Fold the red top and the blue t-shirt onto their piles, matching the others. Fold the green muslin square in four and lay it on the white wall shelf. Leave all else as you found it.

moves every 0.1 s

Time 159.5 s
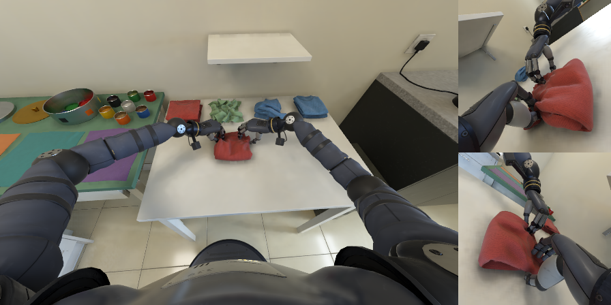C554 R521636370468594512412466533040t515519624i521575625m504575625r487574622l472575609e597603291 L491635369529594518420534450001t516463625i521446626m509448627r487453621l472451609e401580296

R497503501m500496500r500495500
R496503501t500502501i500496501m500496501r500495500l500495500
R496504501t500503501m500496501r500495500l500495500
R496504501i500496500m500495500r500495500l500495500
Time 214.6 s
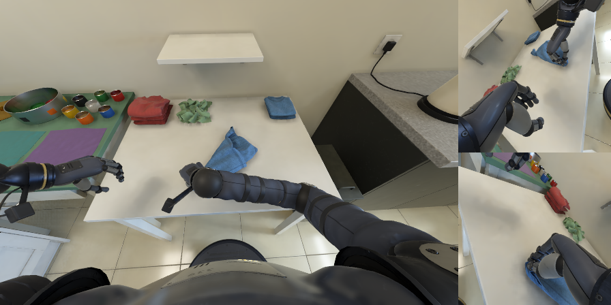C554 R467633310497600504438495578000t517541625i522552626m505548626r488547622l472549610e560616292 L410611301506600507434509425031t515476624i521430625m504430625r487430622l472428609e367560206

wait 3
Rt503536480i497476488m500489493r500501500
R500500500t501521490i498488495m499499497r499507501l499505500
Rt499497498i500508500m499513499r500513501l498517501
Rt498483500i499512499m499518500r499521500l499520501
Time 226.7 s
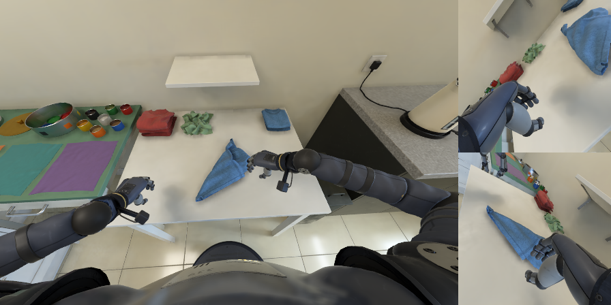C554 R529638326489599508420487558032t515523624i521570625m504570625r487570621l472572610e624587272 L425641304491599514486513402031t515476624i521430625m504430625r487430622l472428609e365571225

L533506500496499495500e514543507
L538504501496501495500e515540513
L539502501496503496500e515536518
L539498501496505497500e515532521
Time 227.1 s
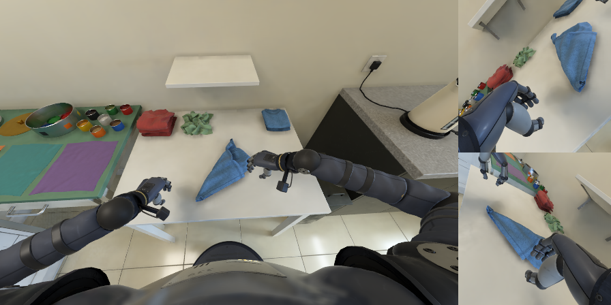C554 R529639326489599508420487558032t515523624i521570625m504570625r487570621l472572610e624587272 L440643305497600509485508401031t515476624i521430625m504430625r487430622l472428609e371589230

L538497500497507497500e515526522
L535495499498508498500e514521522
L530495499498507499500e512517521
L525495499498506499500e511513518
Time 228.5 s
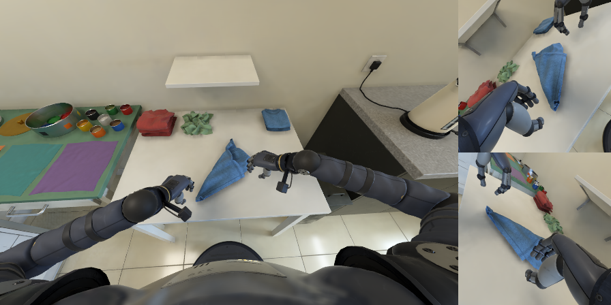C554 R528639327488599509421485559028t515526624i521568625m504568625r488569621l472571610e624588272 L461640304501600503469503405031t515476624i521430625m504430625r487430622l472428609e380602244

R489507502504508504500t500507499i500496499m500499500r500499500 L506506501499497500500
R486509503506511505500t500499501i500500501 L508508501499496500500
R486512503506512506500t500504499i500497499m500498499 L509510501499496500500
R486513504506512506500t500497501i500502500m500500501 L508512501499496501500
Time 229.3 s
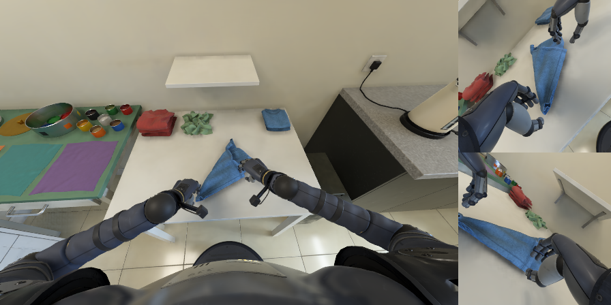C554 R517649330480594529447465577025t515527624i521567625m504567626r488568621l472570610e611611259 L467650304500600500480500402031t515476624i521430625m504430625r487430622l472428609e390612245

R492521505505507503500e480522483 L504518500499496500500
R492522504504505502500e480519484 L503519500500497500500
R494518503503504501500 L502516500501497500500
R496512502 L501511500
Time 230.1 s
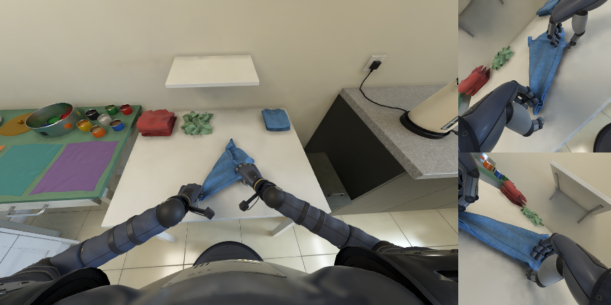C554 R514659333480591537455458579025t515528624i521567625m504568626r488568621l472570610e602620252 L469659304500600500486500401031t515476624i521430625m504430625r487430622l472428609e393616242

R500502501t500500501m500497500r500499500l500498500 L499500501i500501500m500501500r500502500l500502500
R500503501t500503500i500497500m500494499r500496500l500494500 L499500502t500496500i500505500m500504500r500505500l500505500
Rt500504500 L500500503r500505500l500505500
R499503502t500504500i500497501m500494500r500495500l501494500 L501500503i500505500m500504500r500506500l501505500
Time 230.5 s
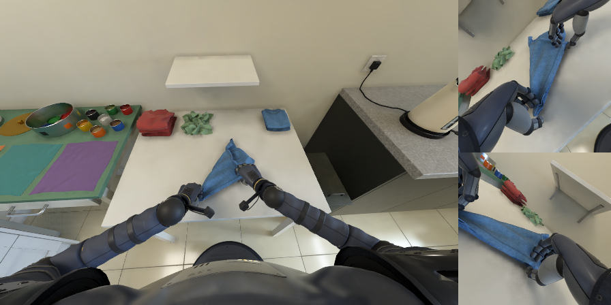C554 R514659333480591537455458579017t515532624i521565625m504562625r488564621l472565610e602620252 L469659305500600500486500401024t515473624i521434625m504433625r487434622l472432609e393616243

R499503502i500497500m500496500r500495500l501494500 L500500503t500497500i500505500m500504500r500506500l501505500
Rt500502500i500496500m500496500l500494500 L500500503t500497500i500505500m500504500r500506500l500505500
R500503501t500502501i500494500m500495500r500495500l500494500 L500501502i500505500m500504500r500506500l500504500
Rm500495500r500495500l500494500 L501501502t500497500i500505500m500504500r500506500l500504500
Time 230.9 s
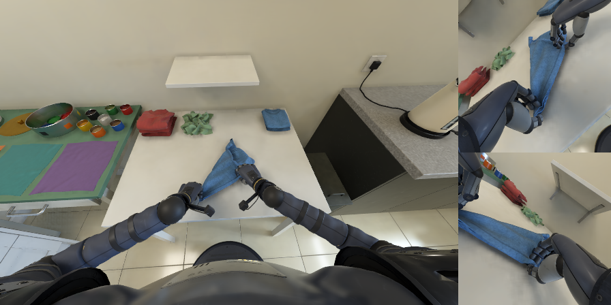C554 R514660333480591537455458579009t515536624i521561625m504558625r488560621l472559610e602621252 L469659306500600500486500401017t515470624i521439625m504438625r487441622l472437609e394616243

R499503502t500502501i500495500m500495500r500495500l500494500 L500501502t500497500i500505500m500504500r500506500l500505500
Rt499503501i500494500m500495500r500495500l500494499 L500501503t500496500i500506500m500504500r500506500
Rt499503500i500494500m500495500r500495500l500494499 Lt500496500i500506500m500505500r500506500l500505500
Rt499504500i500493500m500495500r500495500 L501500502t500496500i500506499m500505500r500506500l500505500
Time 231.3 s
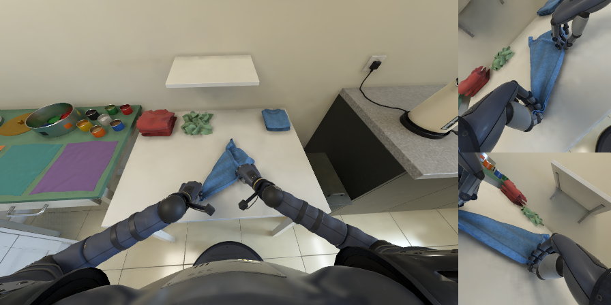C554 R513660334479591537455458579000t515539625i521556626m504552626r488552622l472550609e601621253 L469659307500600500486500401006t515465624i521446626m504443625r487449622l472443609e394616244

R500503500500501500500t500506500i500492499m500494500r500495500 Lt500496500i500506499m500505500r500505499l500505500
Rt500504500i500491498m500495499r500495500 Lt500496500i500506499m500505500l500505500
Rt501517494i499488496m501493497 Lt500496500m500505500l500505500
Rt503531486i498480492m501489494 Lt500494500m500505500
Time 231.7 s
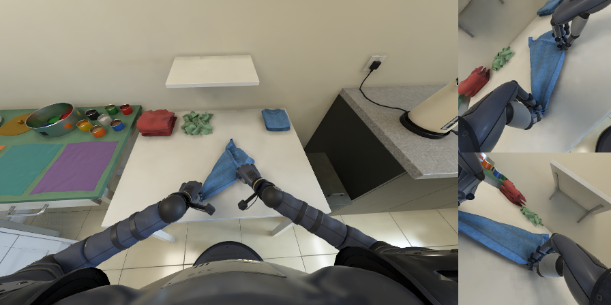C554 R513660334479591537456457579000t515540626i522553626m504551627r488547622l472549609e601621252 L469659307500600500486500401000t515464625i522450626m504449626r487453621l472450609e394617244

Rt505541477i497475488m501486491 Lt500493500m500506500
Rm501486492 Lt500491497i499506498m501503498
Lt502475490i498514494m501508496
Lt504463481i497521490m502511493
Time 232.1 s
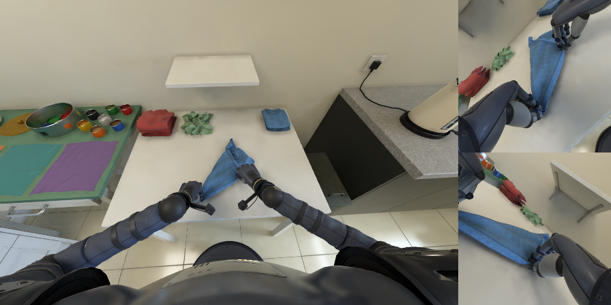C554 R513660334480591537456458579000t515541625i521553626m505551627r488547622l472549609e601621252 L469659307500600500486500401000t515463625i522450626m504450626r487453621l472451609e394617244

Lt505459478i496523488m501513493
R501501500 L499498501t505461479
R501496501499500500500 L499493501m497512494
R501489501498500499500 L500487502
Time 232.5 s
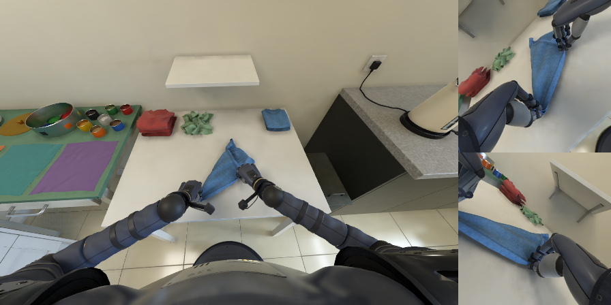C554 R514659334480591536456458580000t515542625i521553626m505551627r488547622l472549609e601621252 L469657307500600500486500401000t515460625i522450626m507451626r487453621l472451609e394616244

R501481501498500499500 L499481504
R502476501498501499500 L499476506e498495514
R502474501497501498500 L499475508501501500500
R502475501496501498500 L499475509502501500500
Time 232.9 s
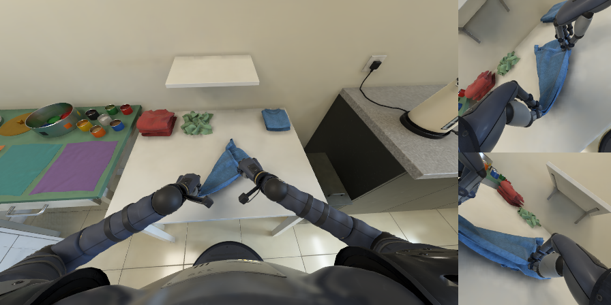C554 R514649334482593533456462582000t515542625i521553626m505551627r488547622l472549609e604618257 L468647310500600501485501401000t515460625i522450626m508450626r487453621l472451609e393615249

R503475502496502498500 L498477511502501500500
R504475503495503497500 L498478513503501499500
R504475503494504497500 L498478515504502499500
R503476503494504497500e498494521 L498480515504502500500
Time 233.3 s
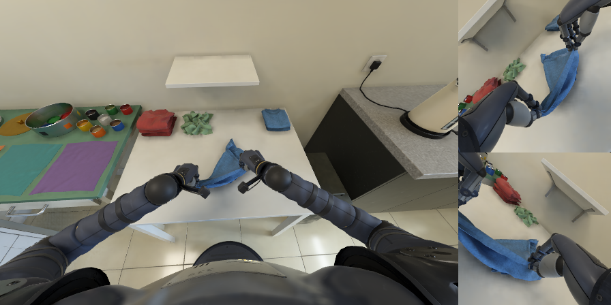C554 R516638335487596527459470586000t515542625i521553626m505551627r488547622l472549609e603616264 L468637316501600506483506402000t515460625i522450626m508450626r487453621l472451609e393613254

R503481503496503498500 L498484514503501500500
R502487502497501499500 L498490510502501499500
R501493501 L499495505
L500498501501500500500
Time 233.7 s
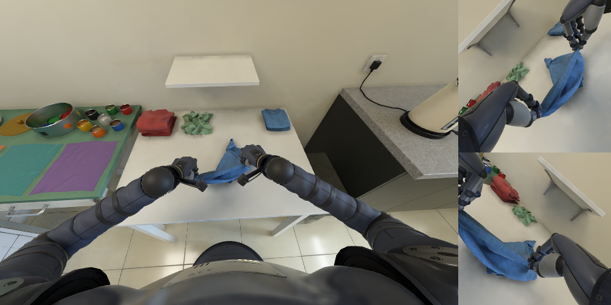C554 R517633336489597523460474588000t515542625i521553626m505551627r488547622l472549609e603614269 L467634320502600508482508402000t515460625i522450626m508450626r487453621l472451609e392611256

hold
hold
hold
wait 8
R501495501500500499500 L500496503
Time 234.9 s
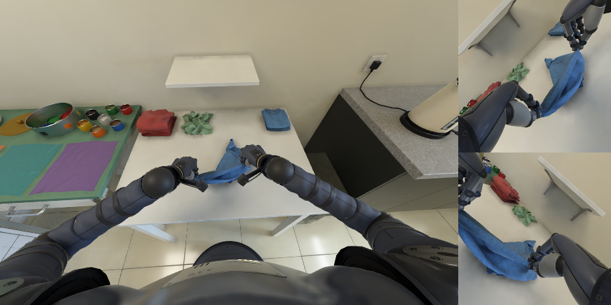C554 R517633336489597523460474588000t515542625i521553626m505551627r488547622l472549609e603614269 L467634320502600508482509402000t515460625i522450625m508450626r487453621l472451609e393611257

R502489502499499499500 L500490507500502500500
R504481504499498499500 L501482512501503500500
R505475505498498499500 L501476515501504500500
R506470505498497499500 L502472516501505499500
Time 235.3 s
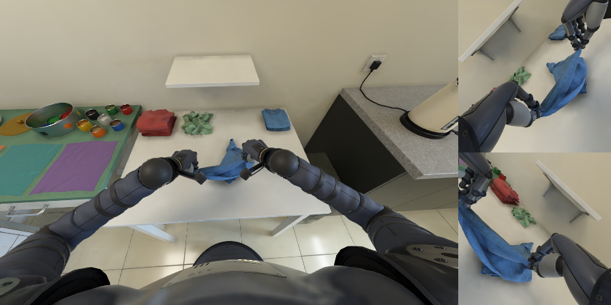C554 R518628337490597522458476588000t515542625i521553626m505551627r488547622l472549609e604611274 L467628323502600509479509403000t515460625i522450625m508450626r487453621l472451609e393609262

R506468504498496499500 L502471515501505499500
R506468503498496499500 L502470513501505500500
R505468502497497499500 L502469511502505500500e500486520
R505468502497497499500 L502469509502505499500
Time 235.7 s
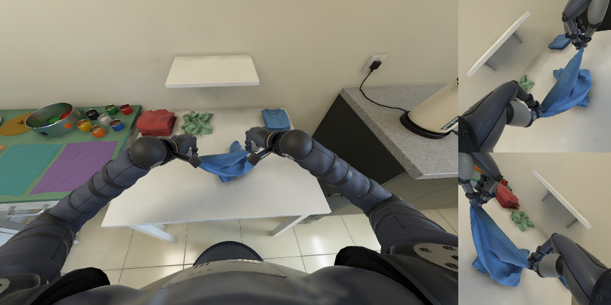C554 R521613338490598518453480586000t515542625i521553626m505551627r488547622l472549609e605605281 L468614330503599511471512405000t515460625i522450625m508450626r487453621l472451609e394604271

R505469501498497499500 L502470507501505499500
R505469501498496499500 L502470504501505500500
R505469500498496499500 L503469502501505500500
R505469498499497499500 L503468500501505500500
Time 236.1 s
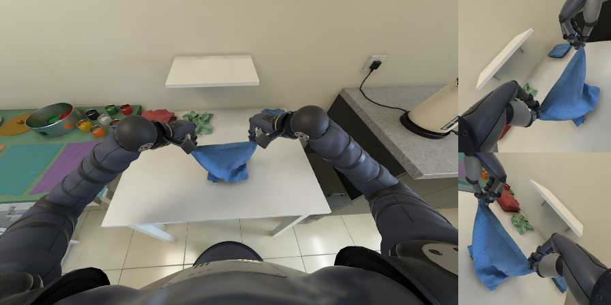C554 R523599338491599514448483584000t515542625i521553626m505551627r488547622l472549609e605598289 L470601332505599512464513408000t515460625i522450626m508450626r487453621l472451609e395599278

R505469497499497499500 L503469499500504500500
R505469495499497499500 L503469497500504500500
R505469493499497500500 L503469495500504500500
R504470491499496500500 L503469494500504500500
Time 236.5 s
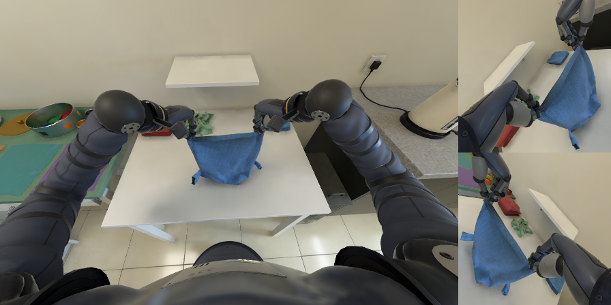C554 R525586336491599513445484582000t515542625i521553626m505551627r488547622l472549609e605591294 L471587331506599513459514410000t515460625i522450625m508450626r487453621l472451609e397592286

R504470489499496499500 L504469493500505500500
R504469488499497499500 L504468491500505500500e498471516
R504470487499497500500e501479511 L504468489500504500500e490461513
R504471487499497500500e508472507 L503470488500504500500e487458509
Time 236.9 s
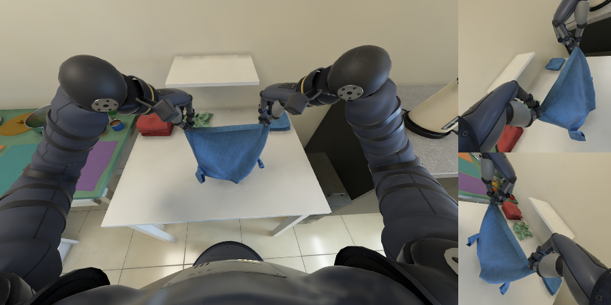C554 R527574332491599512441485579000t515542625i521553626m505551627r488547622l472549609e605583300 L472575328506599512453514413000t515460625i522450625m508450626r487453621l472451609e396580292

R504474487500497499500e509471505 L504472487499504500500e488461506
R503480489e506478504 L503479489e494472504
R502486492499498500500e504484502 L502486493500502500500
Re503491500 L500493497
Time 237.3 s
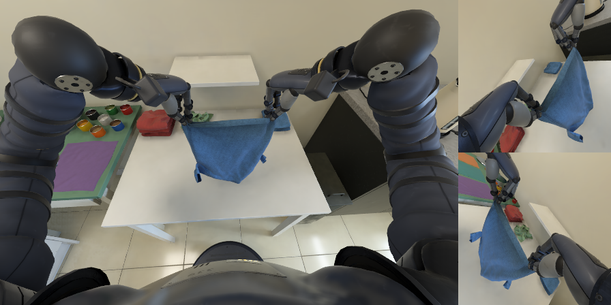C554 R528564327491599511438486577000t515542625i521553626m505551627r488547622l472549609e608573302 L474564323507599512449514415000t515460625i522450625m508450626r487453621l472451609e393568295

R500498500
hold
hold
hold
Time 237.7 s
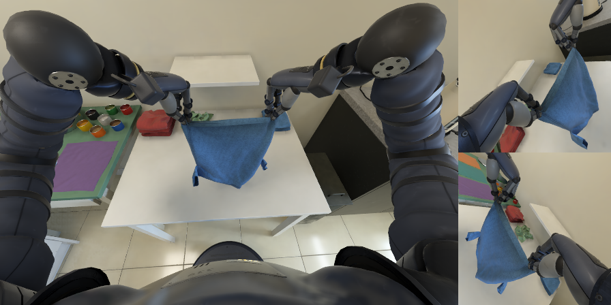C554 R528564326491599510437486577000t515542625i521553626m505551627r488547622l472549609e608572301 L474564323507599512449514415000t515460625i522450625m508450626r487453621l472451609e394568295

hold
hold
hold
hold
